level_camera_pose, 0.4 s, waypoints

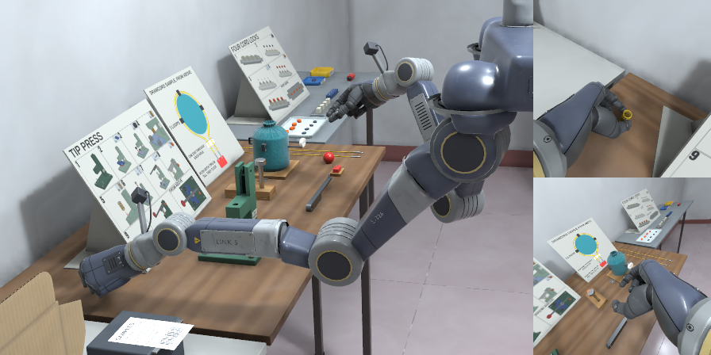R 129 502 1852, -79 61 -5, -6 0 100, 18, tips 15 24 124, 15 70 125, 7 44 74, -10 40 66, -21 39 59. L -380 681 1396, -38 64 66, 87 0 50, 6, tips 15 -30 124, 17 -58 126, 6 -45 63, -10 -41 57, -22 -41 51. Base. Camera 714, -2 33 94, 100 6 0
R532626713421561495494500600018t500500500i500500500m500500500r500500500l500500500 L405670599462564566587500550006t500500500i500500500m500500500r500500500l500500500 B500500500

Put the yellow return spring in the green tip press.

L424662607464565567588500547000t501485496i501514494r499499499l500499499
